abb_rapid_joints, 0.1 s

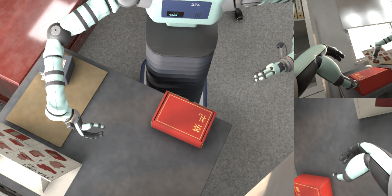R joints 56 70 -56 69 149 -78 95, 551 -307 933, -7 97 -24, 33 -20 -92, 31, tips 13 18 104, 18 61 105, 4 61 105. L joints -32 57 17 121 -36 57 91, 302 299 981, 23 -84 -49, -63 26 -73, 66, tips 13 0 104, 18 -78 105, 4 -79 105. Torso joints 247. Base. Camera 1082 -98 2420, -42 -2 -91, -5 100 0
T_ROB_R: MoveAbsJ [56.3,69.7,-55.6,69.3,149.3,-78.4,94.5], vmax, fine, tool0;
T_ROB_R: g_MoveTo 30.6;
T_ROB_R: Set_thumb [12.7,17.5,104.3];
T_ROB_R: Set_index [17.7,60.7,105.3];
T_ROB_R: Set_middle [3.8,60.8,105.3];
T_ROB_L: MoveAbsJ [-31.6,57.4,17.3,120.5,-36.2,57.0,91.3], vmax, fine, tool0;
T_ROB_L: g_MoveTo 65.7;
T_ROB_L: Set_thumb [12.6,-0.1,104.4];
T_ROB_L: Set_index [17.8,-78.1,105.0];
T_ROB_L: Set_middle [3.8,-78.7,105.2];
Set_torso [246.6];
Set_base [0.0,0.0,0.0];

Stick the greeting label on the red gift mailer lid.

T_ROB_R: g_MoveTo 30.3;
T_ROB_R: Set_thumb [13.0,18.0,104.5];
T_ROB_R: Set_index [17.8,60.4,105.4];
T_ROB_R: Set_middle [3.8,60.5,104.9];
T_ROB_L: MoveAbsJ [-31.6,57.4,17.3,120.6,-36.2,56.9,91.3], vmax, fine, tool0;
T_ROB_L: g_MoveTo 66.0;
T_ROB_L: Set_thumb [12.9,0.2,104.5];
T_ROB_L: Set_index [17.8,-78.3,105.0];
T_ROB_L: Set_middle [3.8,-78.9,105.2];
Set_base [-0.6,-0.9,-0.1];
